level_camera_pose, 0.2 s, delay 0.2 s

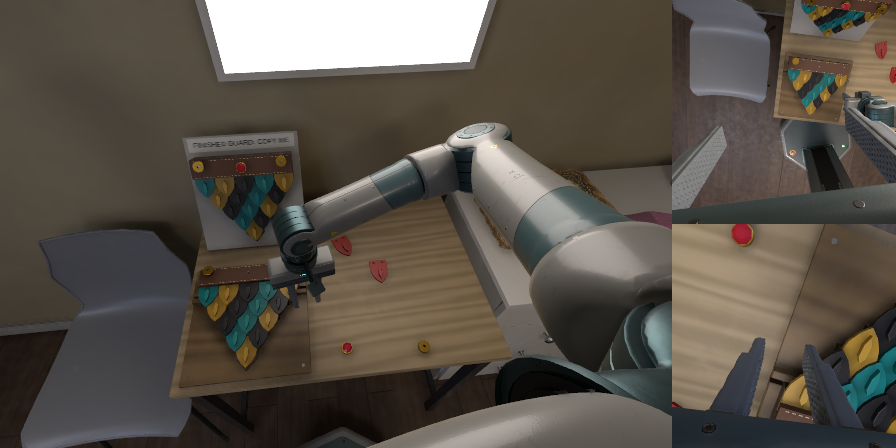R -69 692 345, 0 100 1, -96 0 -29, 41. L -361 78 376, 0 100 0, 93 0 37, 128. Base. Head -21 50. Camera 769, 0 77 64, 100 0 0
R483673336500600501404500471041 L410520344500600500593500537128 B500500500 E500500

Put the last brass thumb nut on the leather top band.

R508675328500600500434500425044
